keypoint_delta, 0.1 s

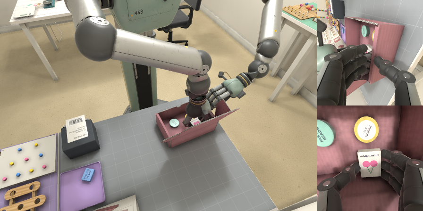R 149 642 432, 12 99 -2, 91 -11 41, 35, tips 0 -27 144, 23 26 146, 0 27 146, -23 26 147. L 210 601 502, -78 53 -35, 48 85 23, 11, tips 0 16 145, 23 -14 147, 0 -13 147, -23 -13 147. Base. Camera 686, -2 77 64, 100 2 0

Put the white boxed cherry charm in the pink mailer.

R502519501515499504488502492t500504500i500498499m500498500r500496500 L500500500498496499502504501t500500500i500500500m500500500r500500500 B500500500
